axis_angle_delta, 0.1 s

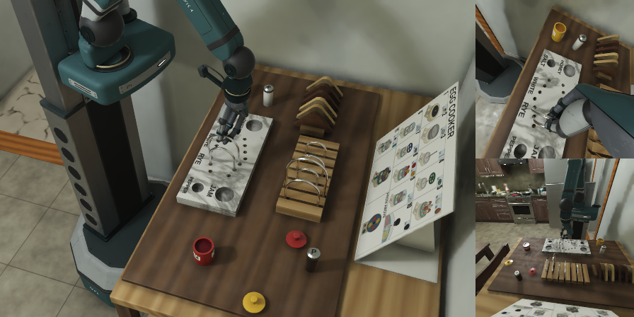R 457 -5 131, -10 -60 -79, 4 79 -61, 0, tips 16 40 124, 21 52 125, 4 53 125. Base. Camera 1046 -739 1066, -40 55 -73, 81 59 0

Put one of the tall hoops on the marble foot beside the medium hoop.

position: 0.1 0.1 -0.2; thumb: 0.0 0.1 0.0; index: 0.0 -0.1 -0.1; middle: 0.0 0.1 0.0
base: 0.0 0.0 0.0
